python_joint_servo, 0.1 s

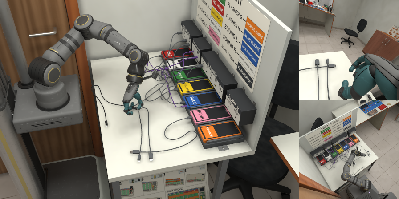R joints -44 66 -89 106 28 65 104, 392 -234 915, 19 -29 -94, -83 -56 0, 15, tips 14 20 90, 14 59 91, 5 37 63. Torso joints 487. Base. Camera 254 -1139 1760, 16 74 -65, 97 -22 -1
arm.servo_j([-0.773, 1.156, -1.551, 1.852, 0.480, 1.141, 1.816])
arm.gripper.move(0.015)
arm.move_thumb(0.014, 0.020, 0.090)
arm.move_index(0.014, 0.059, 0.091)
arm.move_middle(0.005, 0.037, 0.063)
torso.move(0.487)
base.move(0.000, 0.000, 0.000)

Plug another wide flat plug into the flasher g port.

arm.servo_j([-0.584, 1.280, -1.517, 1.648, 0.523, 1.276, 2.065])
arm.move_thumb(0.014, 0.019, 0.091)
arm.move_middle(0.005, 0.037, 0.062)
